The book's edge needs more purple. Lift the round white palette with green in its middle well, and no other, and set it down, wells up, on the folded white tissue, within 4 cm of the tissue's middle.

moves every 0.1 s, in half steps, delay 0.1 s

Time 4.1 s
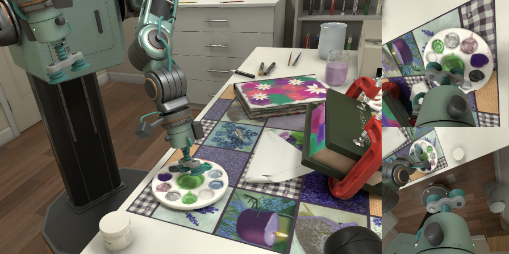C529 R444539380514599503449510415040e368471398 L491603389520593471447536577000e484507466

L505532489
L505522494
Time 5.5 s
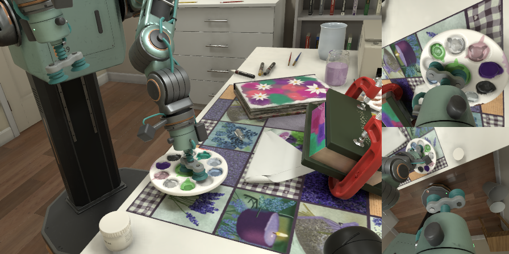C529 R444539380514599503449510415040e368471398 L492601386520593471447536577000e482509465

hold
L514498505497498500500
L528494512
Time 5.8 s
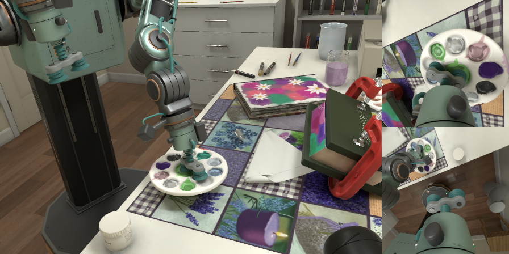C529 R444539380514599503449510415040e368471398 L492601386520593471447536577000e482509465

L548490519497496500500
L566490527500496500500
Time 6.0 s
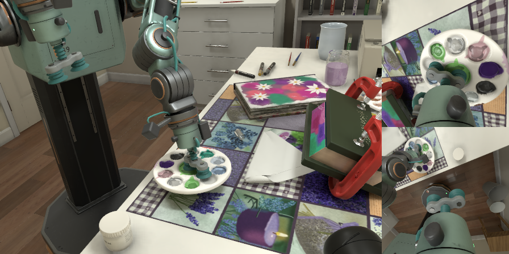C529 R444539380514599504449510415040e368471398 L495600387520593471446536576000e484508466

L581492530500494500500
L588494533500494500500
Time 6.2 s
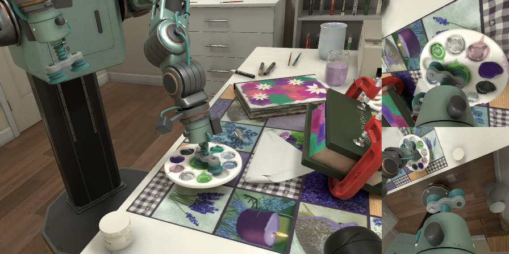C529 R444539380514599503449510415040e368471398 L502599390520594471445535576000e489507469

L590496536500494500500
L590498536500492500500
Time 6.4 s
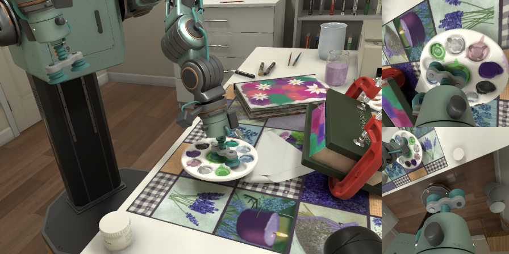C529 R444539380514599503449510415040e368471398 L512599394521594472443534574000e494506472

L589504535500492500500
L588510533500494500500
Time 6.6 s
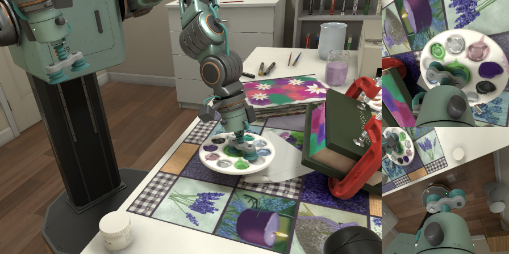C529 R444539380514599503449510415040e368471398 L522598398521594474440533573000e499506475

L575522530499496498500
L558532522499496498500
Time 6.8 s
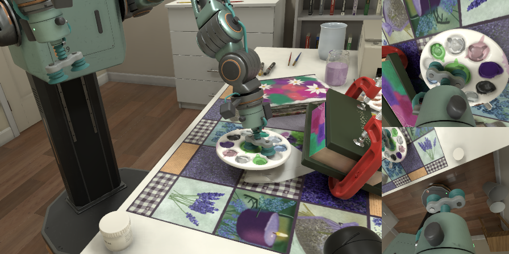C529 R444539380514599503449510415040e368471398 L531599402521595475438532572000e503508478

L535534514
L516532506
